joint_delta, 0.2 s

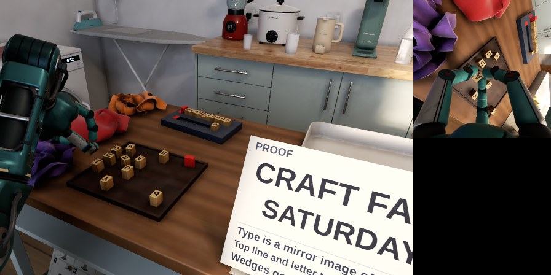R joints -21 -5 140 25 -108 84, 397 130 86, 61 -4 -79, 39 -86 34, 12, tips 0 -18 152, 8 5 150, -13 8 152. Torso joints 689. Base. Camera 1 -355 406, 79 39 -47, 45 -89 2

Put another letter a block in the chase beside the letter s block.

R530533454481495253488t500504498i500500500m505497497 B500500500
